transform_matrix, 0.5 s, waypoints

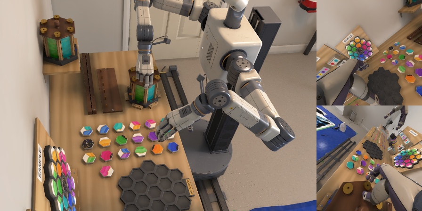R 442 99 163, 0 0 -100, 8 100 0, 34, tips 15 22 124, 24 72 125, 6 71 125, -10 41 66, -22 39 59. L 429 499 308, 0 0 -100, -100 0 0, 96, tips 15 12 123, 21 -106 124, 4 -106 125, -13 -107 122, -28 -104 102. Base. Camera 723 1140 1197, -22 -64 -74, -97 21 11
right matrix: -0.997 0.083 -0.001 0.442 0.083 0.997 -0.002 0.099 0.000 -0.002 -1.000 0.163; gripper: 0.034; thumb: 0.015 0.022 0.124; index: 0.024 0.072 0.125; middle: 0.006 0.071 0.125; ring: -0.010 0.041 0.066; little: -0.022 0.039 0.059
left matrix: -0.001 -1.000 -0.001 0.429 -1.000 0.001 0.000 0.499 0.000 0.001 -1.000 0.308; gripper: 0.096; thumb: 0.015 0.012 0.123; index: 0.021 -0.106 0.124; middle: 0.004 -0.106 0.125; ring: -0.013 -0.107 0.122; little: -0.028 -0.104 0.102
base: 0.000 0.000 0.000

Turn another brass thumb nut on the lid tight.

right matrix: -0.996 0.084 0.001 0.442 0.084 0.996 -0.002 0.099 -0.001 -0.001 -1.000 0.163; gripper: 0.024; thumb: 0.015 0.028 0.124; index: 0.024 0.070 0.125; middle: 0.006 0.069 0.125; little: -0.021 0.039 0.059
left matrix: 0.000 -1.000 0.000 0.428 -1.000 0.000 0.000 0.499 0.000 0.000 -1.000 0.308
